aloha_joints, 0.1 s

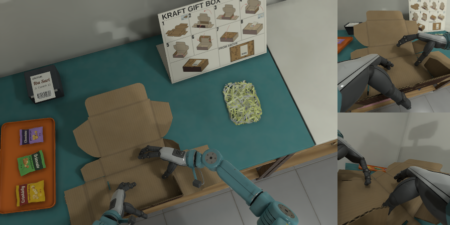R joints 32 26 -41 71 112 -37 -55, 511 -60 41, -1 68 -73, 72 51 47, 96, tips 16 -9 122, 21 106 124, 4 106 125. L joints 10 18 -35 112 18 -60 62, 412 24 44, -7 -63 -77, -98 -9 17, 96, tips 16 13 123, 21 -106 124, 4 -107 125. Torso joints 329. Base. Camera 185 -13 1338, 36 -12 -93, -30 -95 0
[0.182, 0.320, -0.611, 1.960, 0.312, -1.051, 1.075, 1.00, 0.016, 0.013, 0.123, 0.021, -0.106, 0.124, 0.004, -0.107, 0.125, 0.555, 0.449, -0.721, 1.243, 1.958, -0.650, -0.952, 1.00, 0.016, -0.009, 0.122, 0.021, 0.106, 0.124, 0.004, 0.106, 0.125, 0.329, 0.000, 0.000, 0.000]

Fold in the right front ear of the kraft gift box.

[0.217, 0.313, -0.603, 1.923, 0.397, -1.118, 1.079, 1.00, 0.015, 0.012, 0.123, 0.021, -0.106, 0.124, 0.004, -0.106, 0.125, 0.546, 0.441, -0.711, 1.231, 1.967, -0.655, -0.980, 1.00, 0.013, -0.011, 0.121, 0.021, 0.106, 0.124, 0.004, 0.106, 0.125, 0.329, 0.000, 0.000, 0.000]
